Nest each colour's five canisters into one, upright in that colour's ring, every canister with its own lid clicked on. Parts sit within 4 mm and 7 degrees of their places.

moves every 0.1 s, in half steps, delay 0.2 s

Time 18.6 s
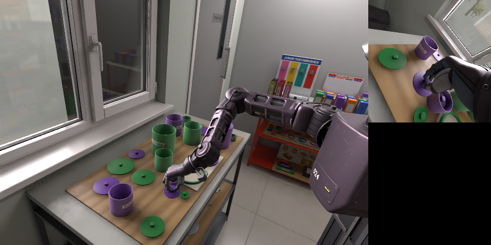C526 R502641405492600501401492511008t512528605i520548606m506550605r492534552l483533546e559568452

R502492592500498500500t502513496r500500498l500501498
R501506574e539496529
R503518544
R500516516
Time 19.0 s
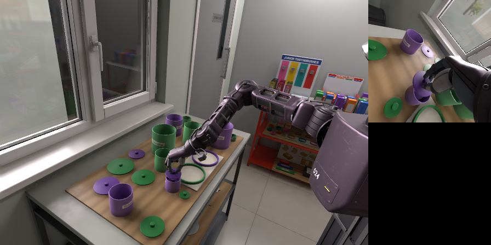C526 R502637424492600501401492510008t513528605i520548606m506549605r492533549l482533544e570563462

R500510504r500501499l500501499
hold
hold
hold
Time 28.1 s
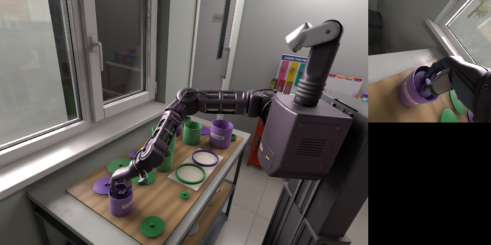C526 R455645396491600501401491510016t512525604i521553606m505555606r491536547l482535543e511572448

Rt501493502
Rt500493502
hold
R504498498
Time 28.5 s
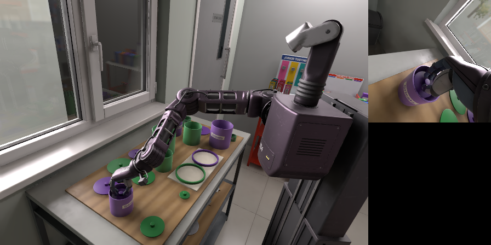C526 R455645396491600501401491510018t512524604i521553606m505555606r491536547l482535543e511572448

R504486498
R502468502500502500500t501492501i499504500m500502500r500500503l500500502
R500448506t501500500r500499503l500499503e500460512
R502448524500504500500t500504499r500497504l501498505
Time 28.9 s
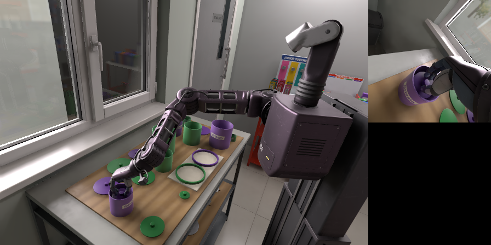C526 R456644396492600501401492510023t512519605i521553606m505555606r491536547l482535543e511572448

R501460552500508500500r500499505l500499503
R500478582500516500500t500504499m500500499
R498492600500520500500l500500501
R498502608500524500500r500500502l500500501
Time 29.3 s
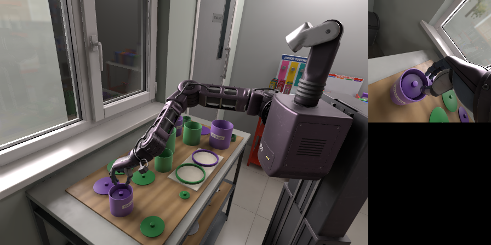C526 R455635401492600502401492513025t512520605i520557606m505557606r492534552l482533547e511565453

R498508610500528500500
R500510608500528500500l500500501e523496552
R500512608500530500500l501500501e523496548
R498514606500530500500e523500542
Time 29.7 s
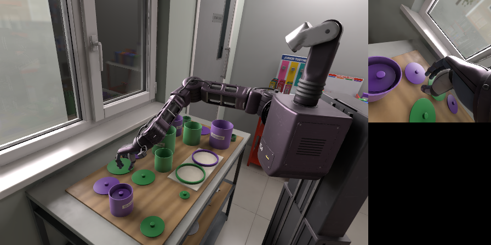C526 R455635423492600502405492529023t513522604i520557606m505557605r492534555l482533548e516565466

R498516608502532500500l501500501e525508540
R498516608502530500500e523510536
R500518608500528500500e523512534
R498518606500528500500l500500501
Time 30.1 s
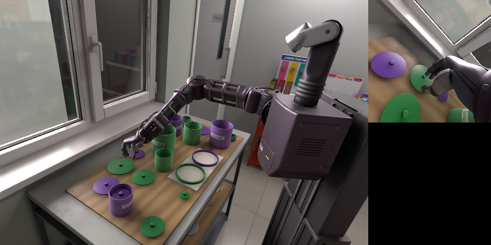C526 R454638445493600504413492548023t513522604i520557606m505557605r492534555l482533549e521565475

R498520606500526500500
R500526600502522500500
R500528594502518500500
R500526576502514500500e508516508
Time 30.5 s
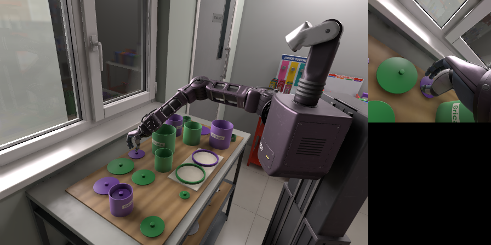C526 R453642467494600505423492564023t513522604i520557606m505557605r492534555l482533550e525568481

R501524546500510500500e504514502
R500516520e500508498
hold
hold
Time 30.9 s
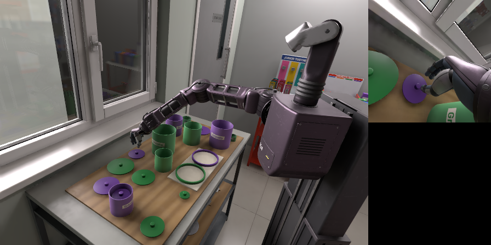C526 R453647482495600506430492571023t513522604i520557606m505557605r492534555l482533550e527572484

R502498498
hold
R502502498
R502514496
R502526496
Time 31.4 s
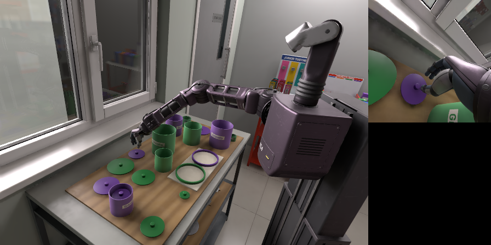C526 R453648483495600506431492572023t513522604i520557606m505557605r492534555l482533550e527572483

R502536496
R502538498
R502532498
R502524498t500505500i500493499m500496500
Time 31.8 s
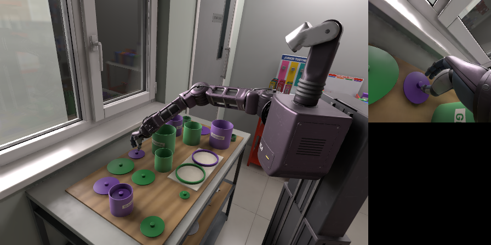C526 R453653483495600506431493572023t513522604i520557606m505557605r492534555l482533550e526575482

R502512498
R502506498i500494500m500496500
Rt500504500i500496500m500496500
Rt500505500i500496500m500496500
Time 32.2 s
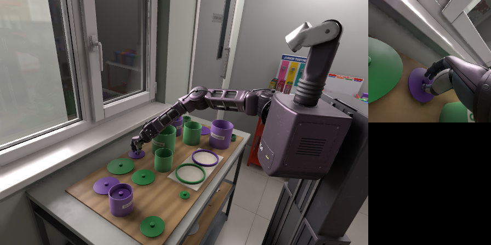C526 R453659483495600506431493572016t513525604i520552605m505555605r492534555l482533550e526579480

Ri500499500m500496500
Rm500496501
Rt500504499i499497499m500499500
R502494498t501509497i499494498m500498498r500500499l500500499
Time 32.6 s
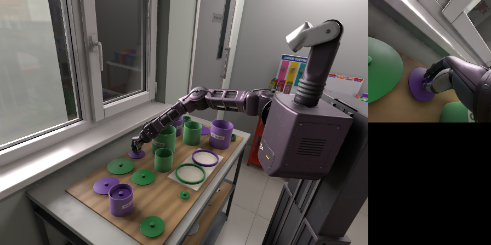C526 R453659483495600505431492572011t512527605i520550606m505550606r492534555l482533550e526579480

R502480498t501513496i499492498m500496497r500500497l500500498
R500458488500498502500t501513495m500495497l501500498
R501436466500496502500m500494498l501500498e502456512
R505428440500492500500i498493497r500500498l501500498
R506432414502488500500t502512496r500500498
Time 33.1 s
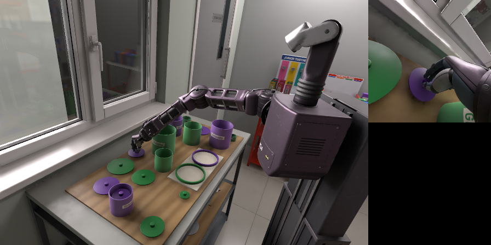C526 R452655482495600505431492572008t512529605i520549606m505550605r492534553l482533548e526577481

R506446396500484500500r500500498l500500498
R504454386500482500500e477474474
R504460384500480498500r500500498l500500498e475472466
R506466386500478498500e473478465
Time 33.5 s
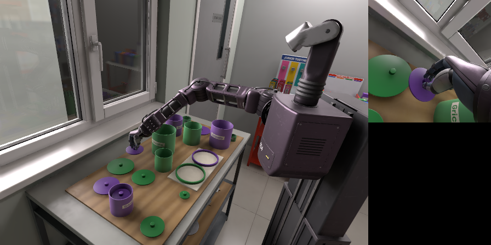C526 R453643467493600505425491566008t512529604i520549605m505550605r492534551l483533546e525569481

R506468384500476500500e473484459
R506476382500476500500r500501498l500501498e473490455
R504474384500476500500e473490451
R504476382500476500500e473488445
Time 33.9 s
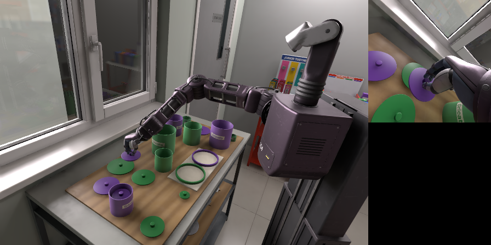C526 R454636444493600505416492554008t512529604i520549605m505550605r492534549l482533545e520565474

R506480382500478500500e473492439
R506482380500478500500e475494434
R506488384498480500500r500501499l500501500e477502432
R506498390498482500500e479508428
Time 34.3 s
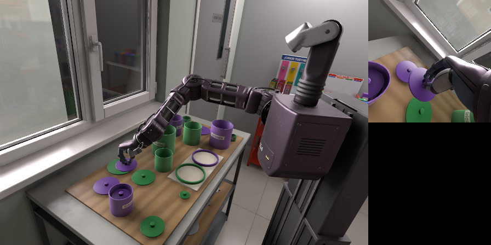C526 R455631421493600504409492540008t512529604i520549605m505550605r492535548l482534543e515562463

R504510412500488500500e485512438
R503518442e491514456
R503516472500498500500
R504510490
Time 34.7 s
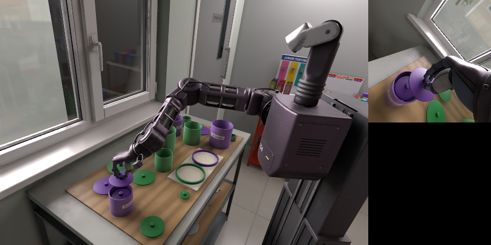C526 R456631400493600502405492529008t513529604i520549605m505550605r492535547l482535543e510563449

hold
hold
hold
R502508498
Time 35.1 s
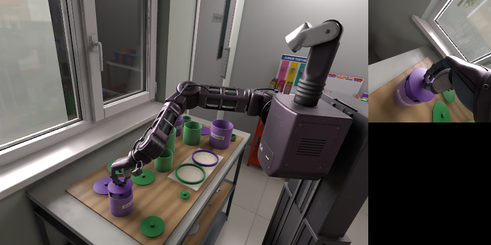C526 R456633397493600502404492528008t513529604i520549605m505550605r492535547l482535543e510565446

R502518498
R502520498
R502518498
R502516500
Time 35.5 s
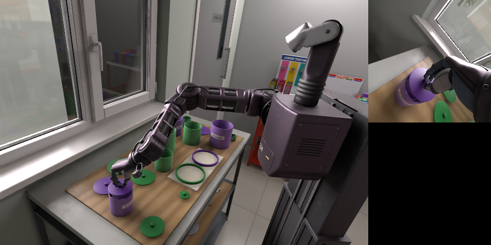C526 R456636396493600502404492528008t513529604i520549605m505550605r492535547l482535543e510566445

R502518500
R500522500
R500528498
R500536498
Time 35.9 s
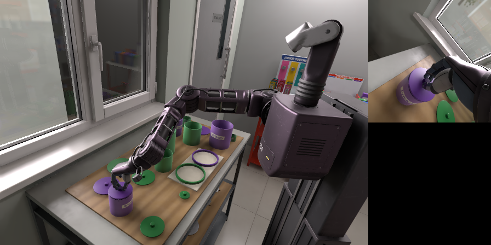C526 R456639397493600502404492528008t513528604i520549605m505549605r492535547l482535543e510569445

R498544498
R498544500
hold
hold
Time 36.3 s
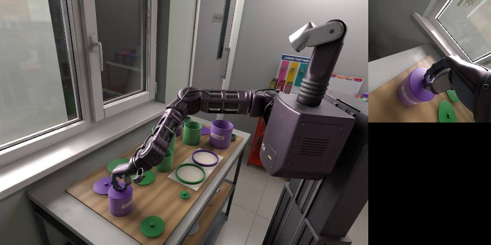C526 R456640396491600502404491528008t512530603i520550605m505551605r492535547l482535543e510571444

R496530500
R496512502e500492500
R498476504502500500500
R502440512
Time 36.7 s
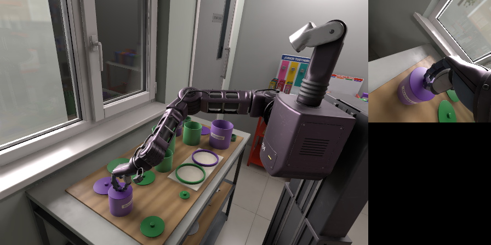C526 R456640396492600502404492528008t512530603i520550605m505551605r492535547l482535543e510571444

R511410534500498502500
R521404558e519422568
R530416579500498500500e530412575
R530428593e540426585
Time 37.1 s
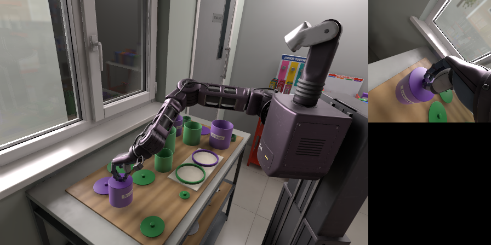C526 R456628401492600502404492527008t513529604i520549605m505550605r492535547l482535543e511564450

R530440601500498498500e550450597
R530446605502496500500e558466599
R532452605t501513496i499493498m500496498r499501500e566474597
R534456605500496500500e572490595
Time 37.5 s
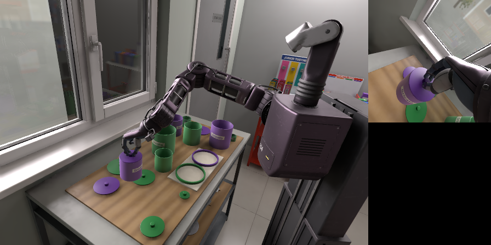C526 R462615420492600502404492526008t513529604i520549605m505550605r492535547l482535543e518550467

R534460607500496498500
R532462607
R532464607502496500500
R534466607
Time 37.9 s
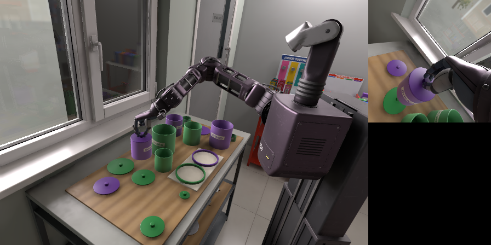C526 R468607442492600501403492523008t513529604i520550606m506550605r491536547l482535543e532547486

R534468609500496500500
R532470609500496500500e593518552
R532470609500496500500e591522544
R532470607502496500500e581530534
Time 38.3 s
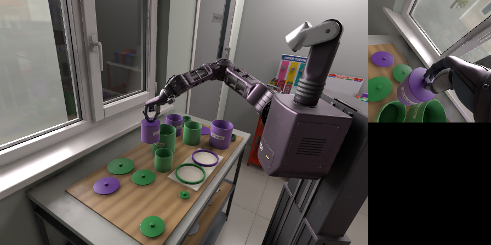C526 R474600464492600501402492520008t513529604i520550606m506550605r491536547l482535543e550549501

R532470609502496500500e579530528
R532472611502496500500
R532472609500494500500
R534472611
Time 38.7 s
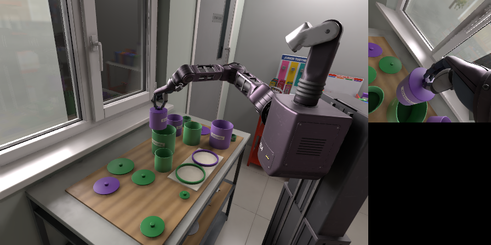C526 R480595486491600501402491518008t513529604i520550606m506550605r491536547l482535543e567554508

R532474609502496500500
R532474609502496500500
R532476609502496500500
R532476609502496500500
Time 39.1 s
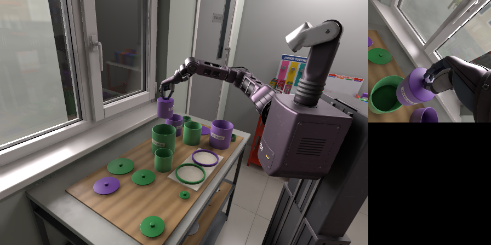C526 R486590509491600501401491515008t513529604i520550606m506550605r491536547l482535543e578561511

R532478611502496498500
R532482609
R530488603502498500500
R528496593502498500500
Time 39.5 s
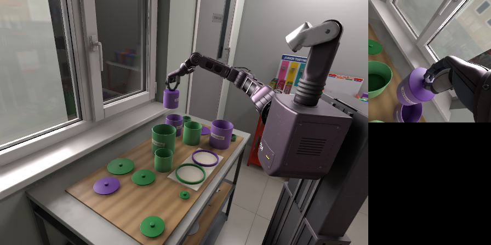C526 R492585532492600500401492512008t513529604i520550606m506550605r491536547l482535543e580562511

R519504568502498500500
R511510540
R504508516
hold
